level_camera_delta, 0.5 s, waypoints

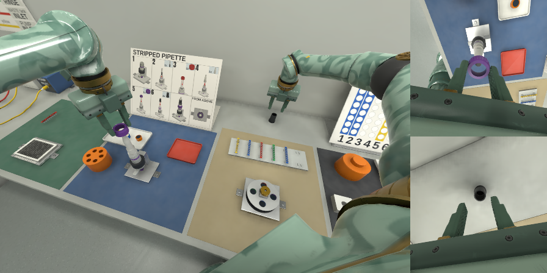R 317 460 586, 6 99 13, 91 0 -41, 43. L -233 313 318, 0 100 -1, 64 1 77, 37. Base. Head -28 48. Camera 545, 0 74 67, 100 0 0

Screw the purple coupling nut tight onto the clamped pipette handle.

R500500500 L502550499506500507490 B500500500
